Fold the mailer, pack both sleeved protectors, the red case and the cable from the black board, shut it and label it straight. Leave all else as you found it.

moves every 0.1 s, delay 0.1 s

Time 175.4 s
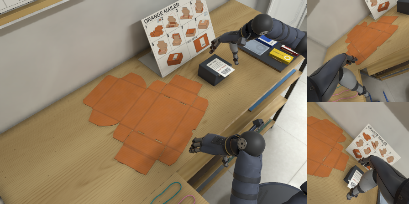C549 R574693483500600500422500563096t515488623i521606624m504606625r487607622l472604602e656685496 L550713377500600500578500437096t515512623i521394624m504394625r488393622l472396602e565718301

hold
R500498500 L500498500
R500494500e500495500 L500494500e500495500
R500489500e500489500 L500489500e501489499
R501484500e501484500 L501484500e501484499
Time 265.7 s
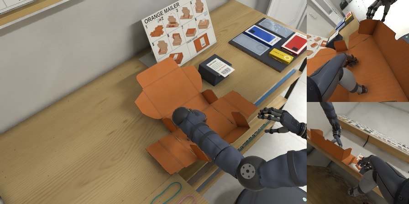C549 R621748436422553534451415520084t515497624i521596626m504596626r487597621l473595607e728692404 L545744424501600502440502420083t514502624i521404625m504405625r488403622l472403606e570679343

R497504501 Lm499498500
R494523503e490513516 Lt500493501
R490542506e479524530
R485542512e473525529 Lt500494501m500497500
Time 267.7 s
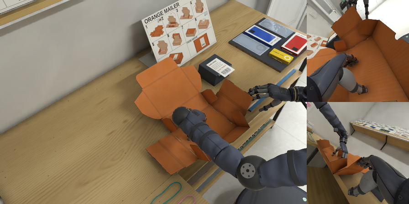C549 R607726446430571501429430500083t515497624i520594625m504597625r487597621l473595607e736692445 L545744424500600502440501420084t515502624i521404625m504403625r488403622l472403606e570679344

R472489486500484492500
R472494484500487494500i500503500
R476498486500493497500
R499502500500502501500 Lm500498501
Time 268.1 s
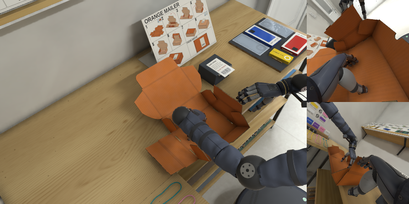C549 R596722439439578488424437485084t515497624i521597625m504597625r487597621l473595607e723694466 L544744424500600501440501420084t515502624i521404625m504403625r488403622l472403606e570679344

R523505516499509504500
R532510520499513506500
R530514518500515508500 Lt499494501
R529517512500515507500i501499500
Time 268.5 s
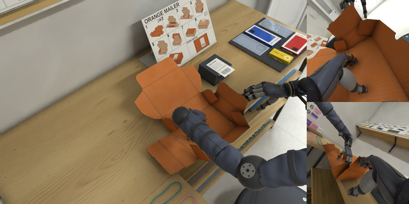C549 R605725444432573496427432496085t515497624i521598625m504597625r487597621l473595607e731693458 L544744424500600502440501420084t515502624i521404625m504403625r488403622l472403606e570679344

R531518505501514506500 Lt499493501m500499500
R535520495501514506500i500499500
R536519488501512505500
R523512491501508503500
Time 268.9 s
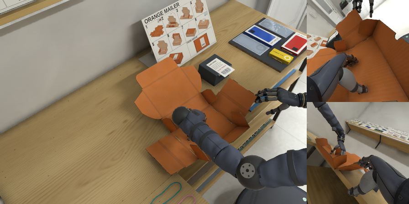C549 R619732445426566511434425510084t515497624i521597625m504597625r487597621l473595607e742688435 L545744424500600501440501420084t515502625i521404625m504403625r488403622l472403606e570679344

R507505497
Lm500500501
hold
R498497501t500504500i500495500m500496500r500496500l500495502 Lt499494501
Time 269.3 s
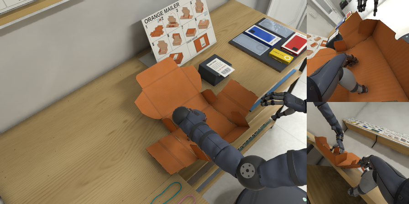C549 R624734444425565515436424512084t515497624i521597625m504597625r487597621l473595607e744685427 L544744424500600501440501420084t515502625i521404625m504403625r488403622l472403606e570679344

R498478501t500512500i500488500m500488500r500488500l500487502
R497461502500499498500t500512500i500488500m500488500r500488500l500488502 Lm500501500
R490463505499496493500t500512500i500488500m500488500r500488500l500488500
R483474507498493487500t500511500i500488500m500488500r500488500l500496500
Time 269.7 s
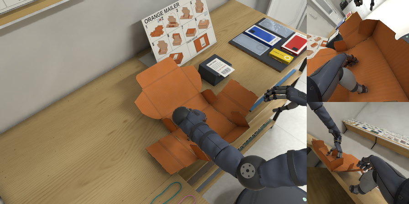C549 R623723444427567514434426511062t515508624i521585625m504585625r488585621l473582609e747682426 L545744424500600502440502420084t515502625i521404625m504403625r488403622l472403606e570679344

R480482509498492484500t500510500i500489500m500489500r500489500l500496500 Lm501501500
R480487509498492484500t500508500i500495500m500495500r500495500l500496500 Lt499494500
R479493509498491484500t500503500i500497500m500497500r500497500
R478496509499491484500t500499500i500499500m500499500e468520547
